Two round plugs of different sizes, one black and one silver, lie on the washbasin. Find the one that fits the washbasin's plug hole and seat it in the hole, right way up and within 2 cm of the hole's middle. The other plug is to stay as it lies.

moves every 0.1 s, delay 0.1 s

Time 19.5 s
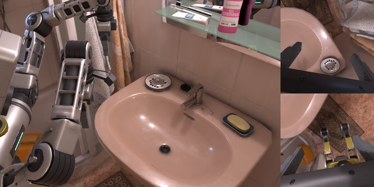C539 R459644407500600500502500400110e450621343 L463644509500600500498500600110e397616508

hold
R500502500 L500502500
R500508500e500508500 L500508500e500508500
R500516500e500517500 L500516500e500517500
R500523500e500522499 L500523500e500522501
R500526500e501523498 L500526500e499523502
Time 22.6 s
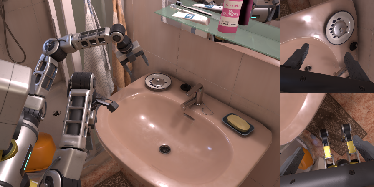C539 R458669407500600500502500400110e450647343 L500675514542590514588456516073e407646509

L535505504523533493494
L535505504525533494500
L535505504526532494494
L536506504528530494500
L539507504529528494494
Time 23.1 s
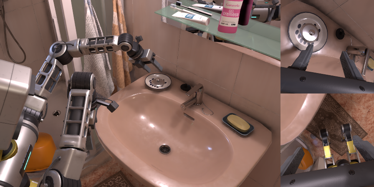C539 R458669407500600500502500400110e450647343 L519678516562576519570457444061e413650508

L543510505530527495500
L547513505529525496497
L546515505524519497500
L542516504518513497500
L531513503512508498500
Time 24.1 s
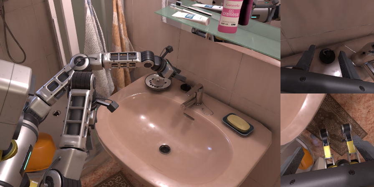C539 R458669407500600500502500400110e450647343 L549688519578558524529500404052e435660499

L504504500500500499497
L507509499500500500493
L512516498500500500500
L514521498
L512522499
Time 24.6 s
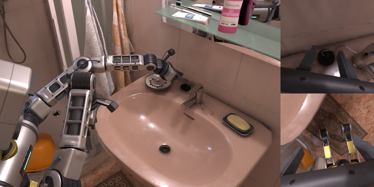C539 R458669407500600500502500400110e450647343 L553693519578557524529500404045e438662497

L508519499
L503515500
L501511500
L500506500
L500502500
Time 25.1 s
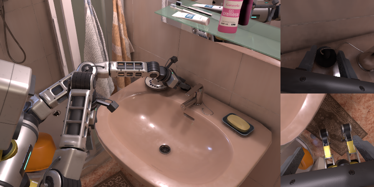C539 R458669407500600500502500400110e450647343 L556702519578557524529500404045e442667495

hold
L499500500500500500460
L500500500500500500460
L500500500500500500460
L500500500500500500486
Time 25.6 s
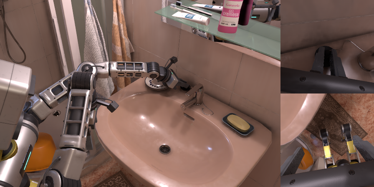C539 R458669407500600500502500400110e450647343 L556702519578557524530500404013e441667495

hold
hold
hold
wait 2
L500493500
L499484499
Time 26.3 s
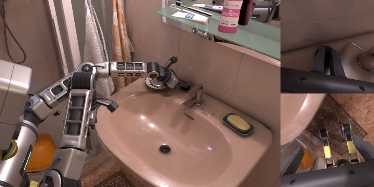C539 R458669407500600500502500400110e450647343 L556702519578557524530500404013e441667495

L498473497500501499500e496486498
L496465495500501497500
L495457491501502494500
L495453487502503491500
L495451485503503489500
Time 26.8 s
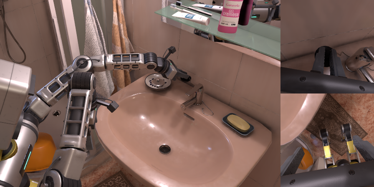C539 R458669407500600500502500400110e450646343 L554684516583552523527499404013e438660496

R500500500 L494451483503503488500
L497451480503504487500
L501453477503505487500
L510457473503505487500
L517462470503505487500
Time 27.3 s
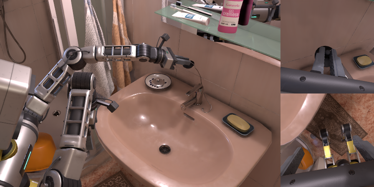C539 R458669407500600500502500400110e450646343 L553658505594530519520499402013e430649497

L521472469502506489500
L522479469501506492500e520507483
L520486467501506494500e520516489
L515493463501506495500e518521495
L509497468500506497500e513518498
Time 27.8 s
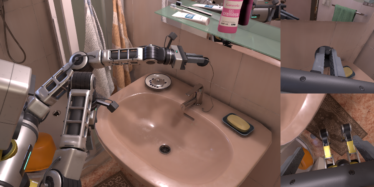C539 R458669407500600500502500400110e450646343 L564645487599514509509500400013e438651488

L504500476500505499500e507512499
L501500486e504506499
L500501494
hold
hold
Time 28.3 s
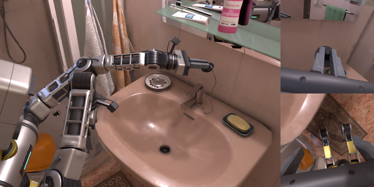C539 R459669407500600500502500400110e450647343 L566645478599512504504500400013e442657488

hold
hold
hold
L500500500
hold
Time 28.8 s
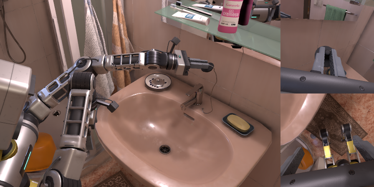C539 R458669407500600500502500400110e450646343 L566645478599512504504500400013e442657488

hold
hold
L495504494500502502500
L489510487500503505500
L482517478501505509500
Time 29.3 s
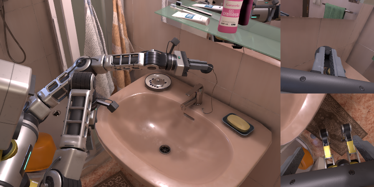C539 R459669407500600500502500400110e450646343 L564646476599514502502500400013e442656488

L476523471502507512500
L471529467501509513500
L469534466501510514500
L470539468502510514500
L472543472502510512500
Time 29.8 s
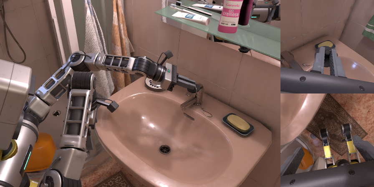C539 R458669407500600500502500400110e450647343 L550661460593536489487502401013e435654495

L474547477501511510500
L477551482501511509500e492507512
L480552487502510507500e493504509
L482552490502509506500e495506508
L482553492501509506500e497506506
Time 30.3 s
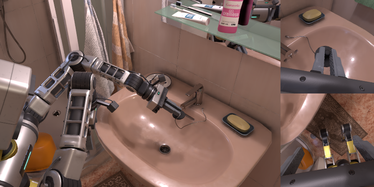C539 R458669407500600500502500400110e450646343 L538687450582550474469501405013e431657501

L483554493501510505500e498507505
L484553494501509504500e500506503
L485553494501507503500e503507501
L488550496501504502500e506506498
L491545498500502501500
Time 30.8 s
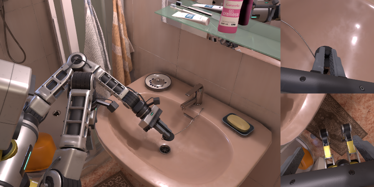C539 R458669407500600500502500400110e450647343 L529716446574557463455500411013e431661503

L494534499
L496522500e503513503
L499510500e501502500
Le501500499
hold
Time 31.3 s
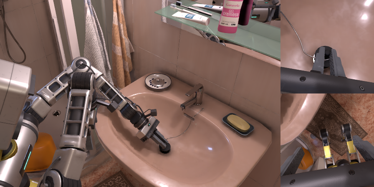C539 R458669407500600500502500400110e450646343 L527729446573557462454500411013e433667504

hold
hold
hold
hold
hold
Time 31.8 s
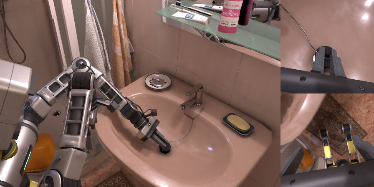C539 R459669407500600500502500400110e450647343 L527729446573557462454500411013e433667504

hold
L500504497
L500508495
L500510496
L500510498500501500500e504501497
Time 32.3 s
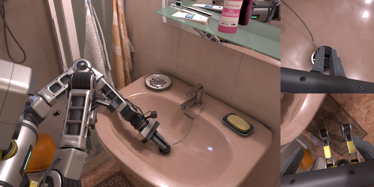C539 R459669407500600500502500400110e450647343 L527731445573557462454500411013e434669504

L500509499e504496495
L500509500e504497495
L500510500
hold
hold
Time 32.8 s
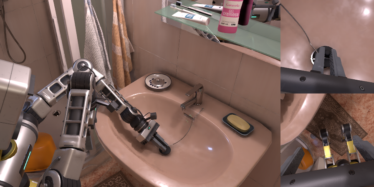C539 R458669407500600500502500400110e450647343 L527733445573556461453500412013e435669503

hold
hold
hold
hold
hold
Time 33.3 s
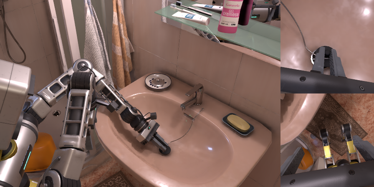C539 R458669407500600500502500400110e450647343 L527733445573556461453500412013e435669503

hold
hold
hold
hold
hold
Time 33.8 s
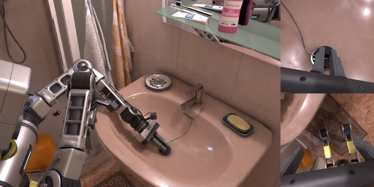C539 R458669407500600500502500400110e450647343 L527733445573556461453500412013e435669503

hold
hold
hold
hold
hold
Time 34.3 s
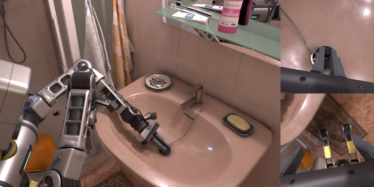C539 R458669407500600500502500400110e450647343 L527733445573556461453500412013e435669503

hold
hold
hold
hold
hold
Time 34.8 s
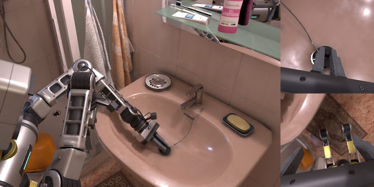C539 R458669407500600500502500400110e450647343 L527733445573556461453500412013e435669503

hold
hold
hold
hold
hold
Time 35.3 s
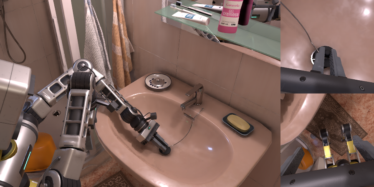C539 R458669407500600500502500400110e450647343 L527733445573556461453500412013e435669503

hold
hold
hold
hold
hold
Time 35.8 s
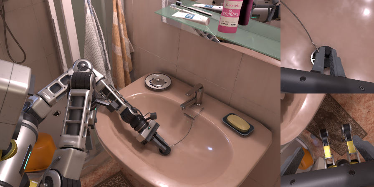C539 R458669407500600500502500400110e450647343 L527733445573556461453500412013e435669503

hold
hold
hold
hold
hold
